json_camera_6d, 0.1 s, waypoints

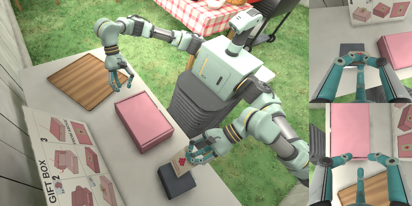R -150 -75 747, 15 87 47, -99 15 4, 43, tips 0 -31 146, 25 14 145, -25 14 145. L 128 190 584, -72 56 40, -61 -79 1, 1, tips 0 7 146, 7 -4 146, -10 -5 145. Base. Camera 1534, 10 -58 -81
{"right": {"position": [-0.150, -0.075, 0.747], "rotation": [0.031, 0.468, -0.883, -0.988, 0.151, 0.045], "gripper": 0.043, "thumb": [0.000, -0.031, 0.146], "index": [0.025, 0.014, 0.145], "middle": [-0.025, 0.014, 0.145]}, "left": {"position": [0.128, 0.190, 0.584], "rotation": [-0.328, 0.235, -0.915, -0.607, -0.795, 0.014], "gripper": 0.001, "thumb": [0.000, 0.007, 0.146], "index": [0.007, -0.004, 0.146], "middle": [-0.010, -0.005, 0.145]}, "base": [0.000, 0.000, 0.000]}

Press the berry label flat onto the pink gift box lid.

{"right": {"position": [-0.146, -0.065, 0.747], "rotation": [0.015, 0.470, -0.882, -0.987, 0.146, 0.060], "gripper": 0.040, "thumb": [0.000, -0.028, 0.146], "index": [0.021, 0.012, 0.145], "middle": [-0.022, 0.012, 0.145]}, "left": {"position": [0.091, 0.145, 0.601], "rotation": [-0.339, 0.224, -0.914, -0.595, -0.803, 0.024], "gripper": 0.000, "thumb": [0.000, 0.005, 0.145], "index": [0.004, -0.003, 0.144], "middle": [-0.009, -0.005, 0.145]}, "base": [0.000, 0.000, 0.000]}
